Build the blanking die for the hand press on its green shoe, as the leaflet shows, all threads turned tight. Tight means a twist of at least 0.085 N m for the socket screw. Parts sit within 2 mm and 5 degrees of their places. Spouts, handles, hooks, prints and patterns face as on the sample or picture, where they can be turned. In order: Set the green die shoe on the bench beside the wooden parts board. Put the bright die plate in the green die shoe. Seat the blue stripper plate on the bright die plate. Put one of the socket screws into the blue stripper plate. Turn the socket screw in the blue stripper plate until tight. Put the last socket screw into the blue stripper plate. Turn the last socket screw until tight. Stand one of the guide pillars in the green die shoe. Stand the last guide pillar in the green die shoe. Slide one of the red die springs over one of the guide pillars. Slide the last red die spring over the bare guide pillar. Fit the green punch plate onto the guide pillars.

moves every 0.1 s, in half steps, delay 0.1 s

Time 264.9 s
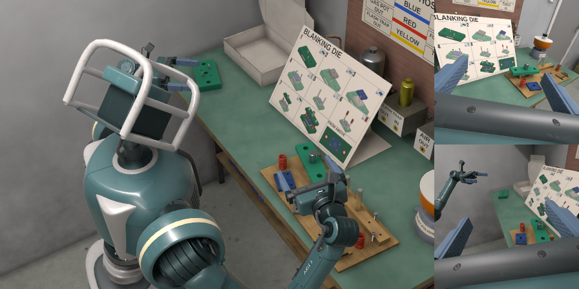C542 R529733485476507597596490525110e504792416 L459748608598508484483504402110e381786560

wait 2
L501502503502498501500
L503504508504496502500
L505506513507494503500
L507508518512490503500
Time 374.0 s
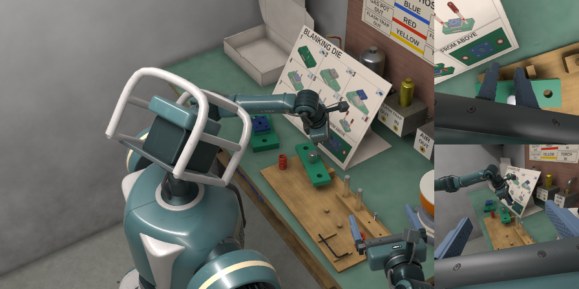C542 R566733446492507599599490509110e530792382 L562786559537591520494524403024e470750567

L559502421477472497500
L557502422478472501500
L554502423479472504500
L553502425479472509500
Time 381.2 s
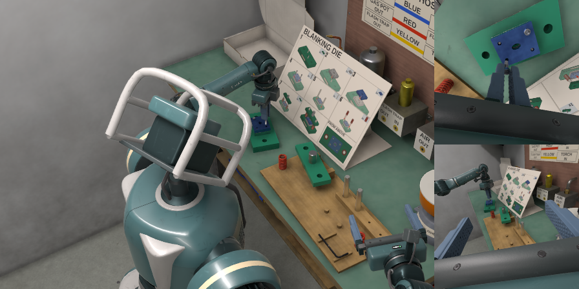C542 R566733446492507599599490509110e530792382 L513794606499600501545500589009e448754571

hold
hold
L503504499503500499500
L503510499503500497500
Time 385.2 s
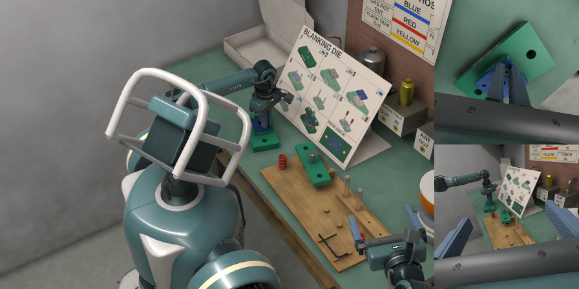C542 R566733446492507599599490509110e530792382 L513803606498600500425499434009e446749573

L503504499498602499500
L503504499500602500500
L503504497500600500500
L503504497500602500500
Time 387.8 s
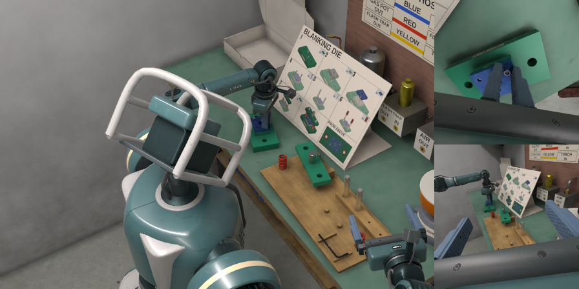C542 R566733446492507599599490509110e530792382 L513803606499600500466500406015e446749573

L500500500500390500500
L500500500502390501500
L500500500502390501500
L500500500500390500500
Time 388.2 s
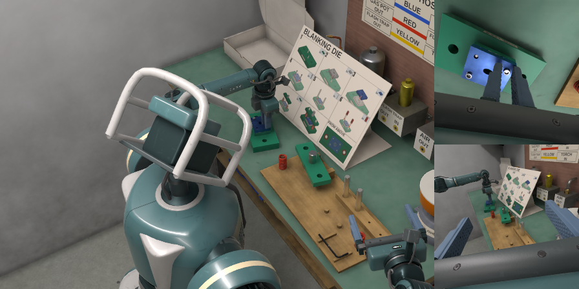C542 R566733446492507599599490509110e530792382 L513803606499600501547501412015e446750573

L500500500500390500500
L500500500500390500500
L500500500501392498500
L500500500501404498485e500514496
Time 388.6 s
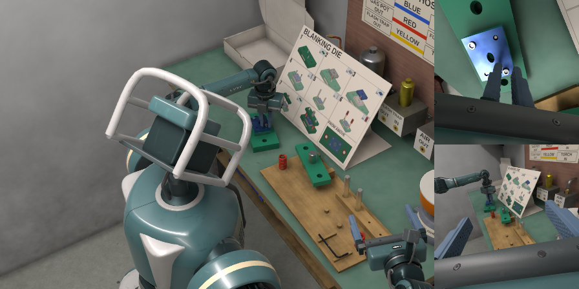C542 R566733446492507599599490509110e530792382 L513803606499600500597501476015e446751572

L500500500500478500500
L500500500499560502500
L502500501500596500500
L502500501500602500500
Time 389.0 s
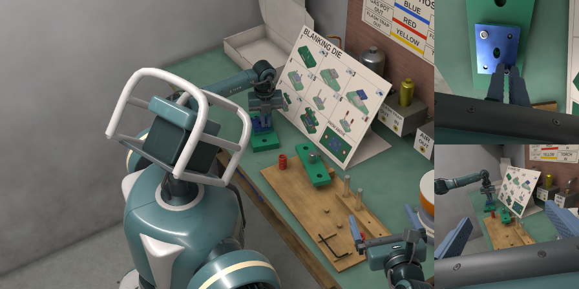C542 R566733446492507599599490509110e530792382 L513803606499600500600501494009e446752572

L502500501500602500500
L502500501500600500500
L502500501500602500500
L502500501500602500500
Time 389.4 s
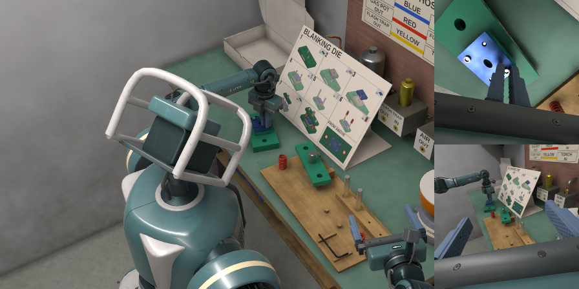C542 R566733446492507599599490509110e530792382 L513803606499600500567501426008e446751572

L502500501500602500500
L502500501500600500500
L502500501500600500500
L502500501500602500500
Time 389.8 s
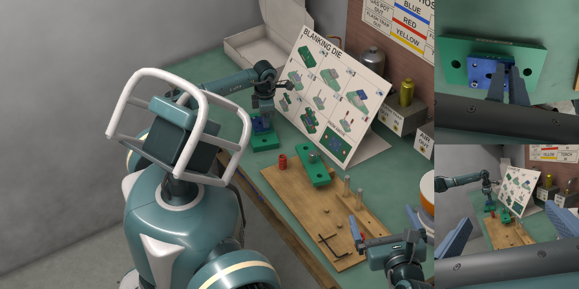C542 R566733446492507599599490509110e530792382 L513803606499600501497501400008e446749573

L502500501498600499500
L502500501498600499500
L502500501500600500500
L502500501500602500500
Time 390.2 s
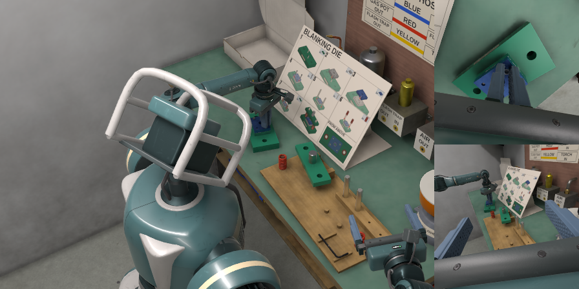C542 R566733446492507599599490509110e530792382 L513803606499600501428500430008e445748573

L502500501500602500500
L502500501500600500500
L502500501500600500500
L502500501500602500500
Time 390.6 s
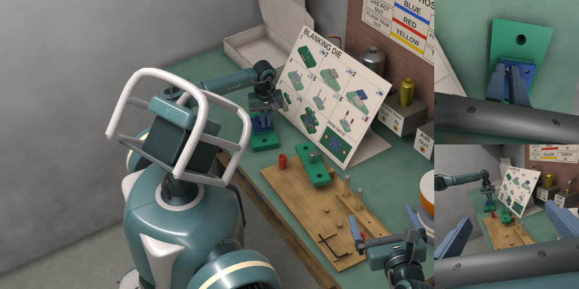C542 R566733446492507599599490509110e530792382 L513803606499600501400499500008e445747573

L502500501500600500500
L502500501500594500500
L502500501500560500500
hold
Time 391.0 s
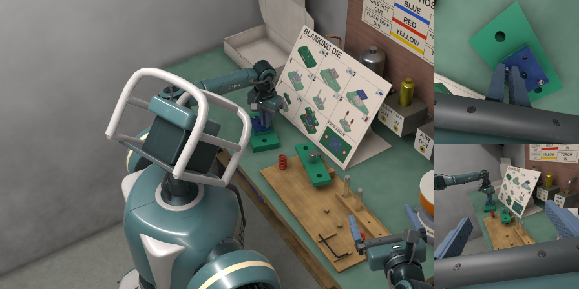C542 R566733446492507599599490509110e530792382 L513803606500600501427499569008e445746574

hold
hold
L502500501500454500510
L502500501500406500507
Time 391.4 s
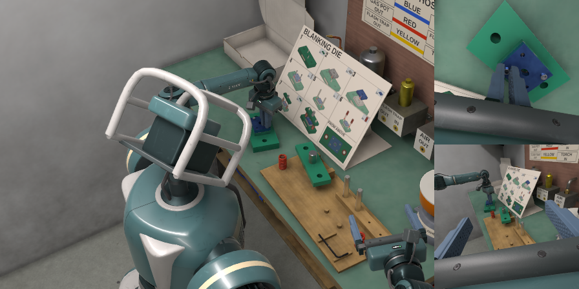C542 R566733446492507599599490509110e530792382 L513803606500600501434499575008e445746574

L500502500500388500500
L498500499500390500500
L498500499500392500500
L500500500500390500500
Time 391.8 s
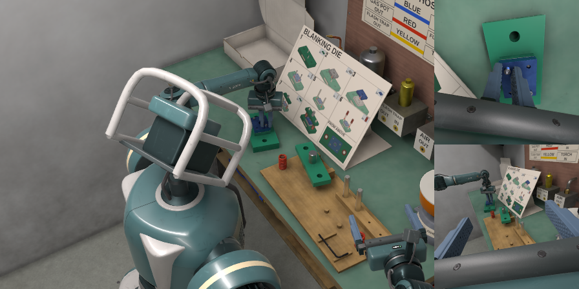C542 R566733446492507599599490509110e530792382 L513803606500600501400499508015e445747574

L500500500500390500500
L500500500500390500500
L500500500500390500500
L500500500500390500500
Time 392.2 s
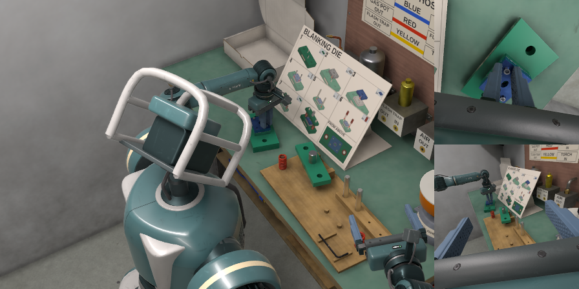C542 R566733446492507599599490509110e530792382 L513803606499600501427500431015e445748573

L500500500500390500500
L500500500501392498500
L500500500503390499500e499510497
L500500500500390500500
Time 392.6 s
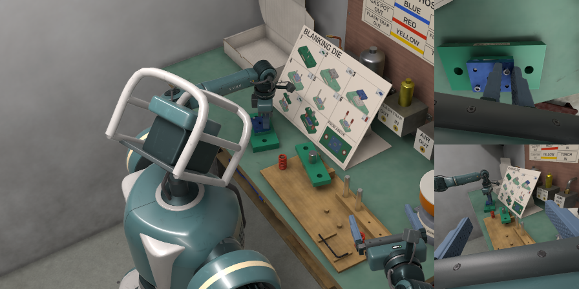C542 R566733446492507599599490509110e530792382 L513803606500600500502500400015e445749573

L500500500500390500500
L500500500500390500500
L501500498500390500500
L500500500500390500500
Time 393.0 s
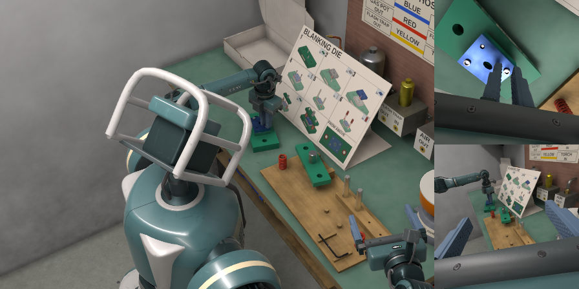C542 R566733446492507599599490509110e530792382 L513803606499600501575501434015e446751572

L500500500500392500500
L500500500500404500485
L500500500500484500500
L500500500500566500500
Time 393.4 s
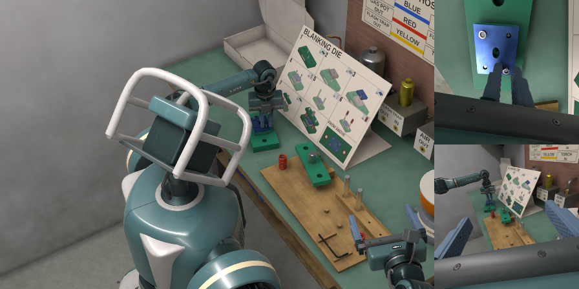C542 R566733446492507599599490509110e530792382 L513803606499600501600501508015e446752572

L500500500500604500500
L500500500500610500500
L500502500500608500500
L500502500500610500500
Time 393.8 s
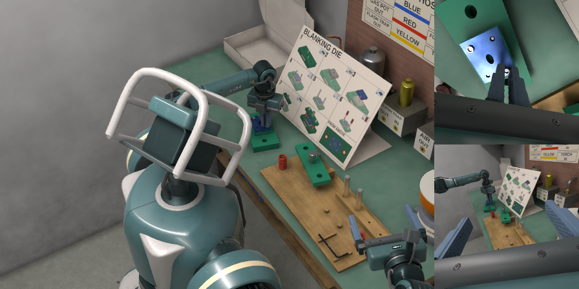C542 R566733446492507599599490509110e530792382 L513803606499600501584501446008e446750572

L500502500500610500500
L500502500500610500500
L500502500500610500500
L500502500499610502500
